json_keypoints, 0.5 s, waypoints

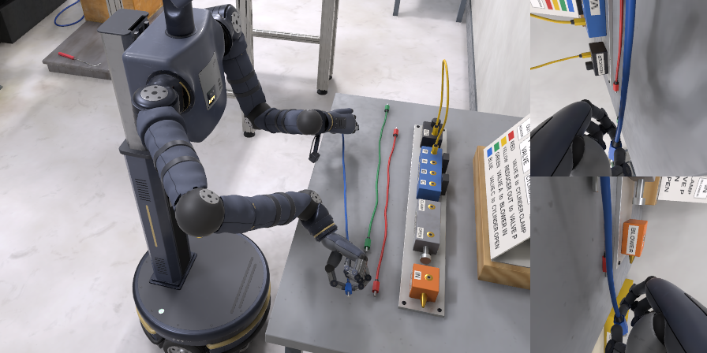R 577 -395 49, 16 -80 -58, 98 20 -1, 3, tips 19 34 106, 19 59 107, 6 45 63, -10 41 56, -22 41 51. L 456 218 52, -16 81 -56, -98 -20 0, 3, tips 18 -34 105, 18 -59 108, 6 -45 62, -10 -42 56, -22 -42 51. Base. Camera 596 -1118 1057, -21 71 -68, 96 27 -1
{"right": {"points": [557.9, -298.8, 117.7, 565.6, -397.3, 48.6, 588.1, -392.8, 48.5], "thumb": [18.7, 33.8, 105.8], "index": [18.9, 58.9, 107.4], "middle": [6.4, 44.5, 62.7], "ring": [-9.7, 41.1, 56.1], "little": [-21.7, 41.4, 50.7]}, "left": {"points": [475.3, 121.0, 119.8, 444.6, 216.1, 52.4, 466.9, 220.6, 52.4], "thumb": [18.3, -34.1, 105.4], "index": [18.2, -58.7, 107.6], "middle": [6.5, -45.2, 62.4], "ring": [-10.1, -42.4, 55.8], "little": [-21.7, -41.7, 50.7]}, "base": [0.0, 0.0, 0.000]}

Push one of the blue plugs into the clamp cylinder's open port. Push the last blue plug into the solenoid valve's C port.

{"right": {"points": [560.5, -307.1, 143.0, 567.6, -399.0, 65.5, 587.3, -395.2, 65.3], "thumb": [18.8, 44.0, 101.0], "index": [20.3, 48.3, 101.7], "middle": [6.4, 44.4, 62.8], "ring": [-10.6, 43.2, 55.7], "little": [-21.1, 40.9, 51.0]}, "left": {"points": [472.4, 129.4, 146.9, 445.4, 217.3, 69.1, 465.0, 221.1, 69.2], "thumb": [18.4, -44.1, 100.9], "index": [20.8, -46.7, 101.1], "middle": [6.5, -44.5, 62.9], "ring": [-10.2, -42.6, 55.7], "little": [-21.2, -41.2, 51.3]}}
